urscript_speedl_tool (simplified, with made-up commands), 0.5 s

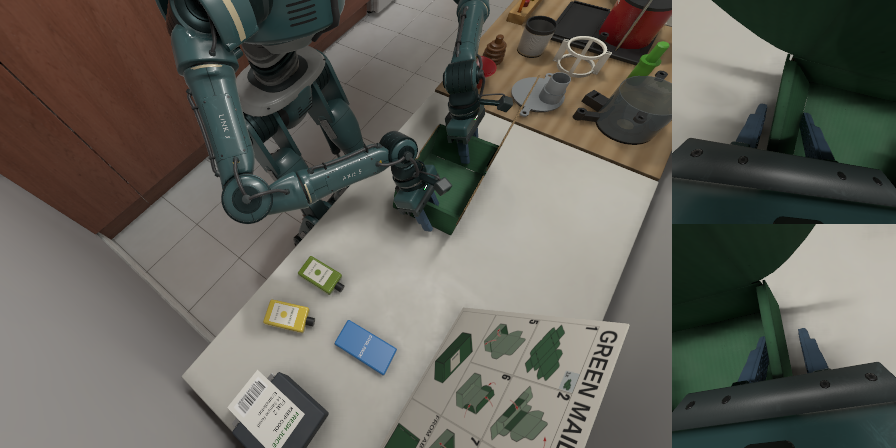R 170 677 384, 42 86 -27, -55 1 -84, 38. L 292 672 575, 30 94 -19, -55 0 -83, 45. Base. Camera 710, -7 87 49, 100 8 0

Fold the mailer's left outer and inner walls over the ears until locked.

right: speedl(in_tool([-0.003, 0.006, -0.158, -0.01, -0.10, 0.01]), a=5)
right: rq_move(125)
left: speedl(in_tool([-0.015, -0.005, 0.026, 0.00, -0.13, 0.00]), a=5)
left: rq_move(255)
set_base([0.000, 0.000, 0.000])
